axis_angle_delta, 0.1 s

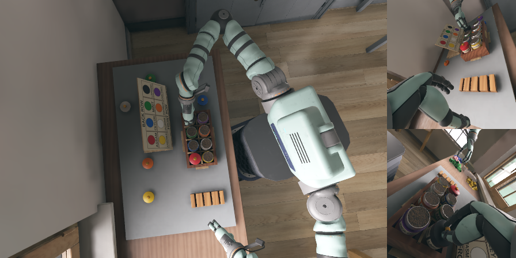R 415 -254 111, 0 3 -100, 46 89 2, 6, tips 13 30 105, 18 48 106, 4 48 105. L 469 202 164, 0 0 -100, -50 87 0, 59, tips 13 -3 105, 18 -75 105, 3 -75 105. Base. Camera 469 -70 1105, -5 -13 -99, -93 38 0

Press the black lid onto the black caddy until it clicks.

right position: 0.0 0.0 -0.2; rotation: 0.91 -0.39 -0.09 0.1; gripper: 0.7; thumb: 0.0 -0.1 0.0; index: 0.0 0.1 0.0; middle: 0.0 0.1 0.0
left position: 0.0 0.0 0.0; rotation: 0.89 -0.44 -0.10 0.1; gripper: 5.9; thumb: 0.0 -0.1 0.0; middle: 0.0 0.0 0.0
base: 0.0 0.0 0.0
